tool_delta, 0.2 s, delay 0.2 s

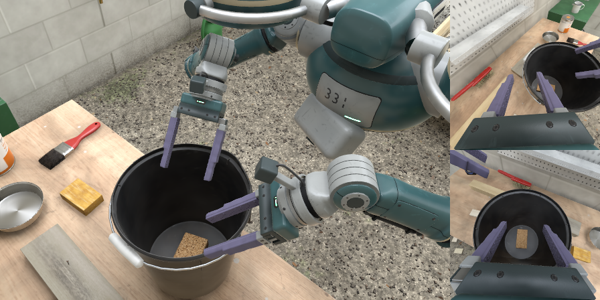R -69 563 473, -25 69 -67, -94 0 35, 80. L -13 527 308, -78 63 4, 2 -4 100, 50. Camera 877, 1 73 68, 100 -1 0

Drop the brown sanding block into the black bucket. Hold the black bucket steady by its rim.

R499500497500500500500 L497500492499500500500
